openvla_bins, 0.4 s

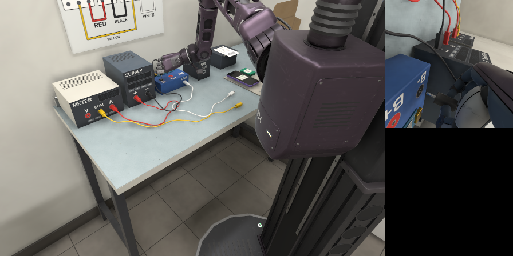R -138 -239 1022, -71 5 71, -61 47 -64, 3, tips 15 27 90, 15 49 92, 6 38 53, -9 36 47, -18 35 42. Base. Camera 1322, 2 -78 -62

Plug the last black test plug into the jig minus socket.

127 131 131 128 126 131 0 128 128 128 128 128 128 128 128 128 128 128 128 128 128 128 128 128 128
